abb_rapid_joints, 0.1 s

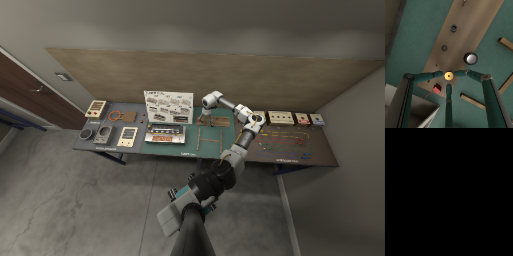R joints 56 75 -66 83 -97 79 48, 479 -499 37, 0 0 -100, -75 67 0, 35, tips 0 -24 199, 20 12 199, -21 12 199. Torso joints 436. Base. Head -35 62. Camera 33 -49 1080, 38 -26 -89, -57 -82 0
MoveAbsJ [55.9,75.2,-66.2,82.8,-97.4,79.2,48.4], vmax, fine, tool0;
g_MoveTo 34.8;
Set_thumb [0.0,-23.7,199.4];
Set_index [20.3,11.9,199.3];
Set_middle [-20.8,12.1,199.5];
Set_torso [436.0];
Set_base [0.0,0.0,0.0];
Set_head [-34.7,62.1];

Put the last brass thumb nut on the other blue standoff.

MoveAbsJ [55.7,75.2,-66.3,82.8,-97.4,79.0,48.4], vmax, fine, tool0;
Set_index [20.0,11.2,199.6];
Set_middle [-20.9,12.3,199.4];
Set_head [-34.6,62.2];
